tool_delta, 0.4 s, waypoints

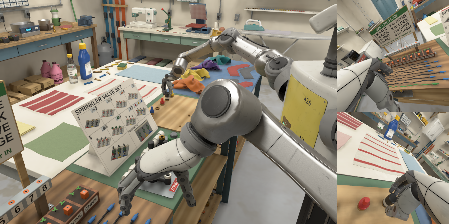R -2 670 1553, 0 100 0, -52 0 85, 36, tips 14 24 134, 25 77 136, 7 77 135, -11 43 71. L -14 388 384, 0 100 0, 100 0 4, 104, tips 9 10 133, 25 -112 135, 7 -113 135, -11 -113 131. Base. Camera 1567, 0 46 89, 100 -1 0

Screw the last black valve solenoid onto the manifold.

R500500500500500500489t501505500i500491500m500493500r500500500 L500500500500500500500
